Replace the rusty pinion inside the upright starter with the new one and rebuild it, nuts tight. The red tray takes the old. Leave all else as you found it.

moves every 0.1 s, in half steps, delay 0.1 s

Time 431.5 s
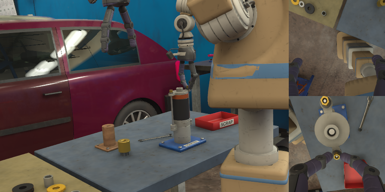C511 R539559592500600500454500589013t500485646i500514647e573465627 L484510482500600500543500590126t500575646i500426647e504437428

R501496498500524500500t500499500
R501496498500566500500i500501500
R503496499500596500500e500498500
R503496499500606500500
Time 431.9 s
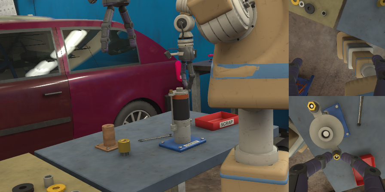C511 R539559592500600499493501600015t500484646i500516647e573465627 L484510482500600500543500590126t500575646i500426647e504437428

R503496499502610501500
R503496499500608500500
R503496499500610500500e500500500
R503498499500608500500
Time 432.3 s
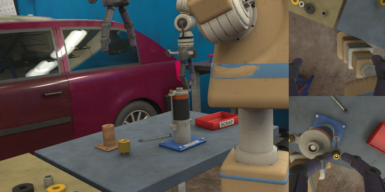C511 R539559593500600500575500567015t500484646i500516647e573466627 L484510482500600500543500590126t500575646i500426647e504437428

R501498496500608500500
R501496496500608500500
R503496499500608500500e499498497
R503498499500608500500
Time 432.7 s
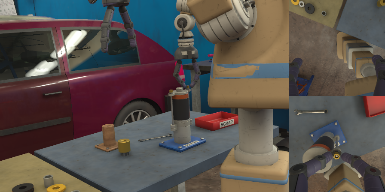C511 R539559592500600500600500502015t500484646i500516647e573466627 L484510482500600500543500590126t500575646i500426647e504437428

R501498498500608500500
R501498498500610500500
R503498499500608500500e498500499
R503498499500608500500
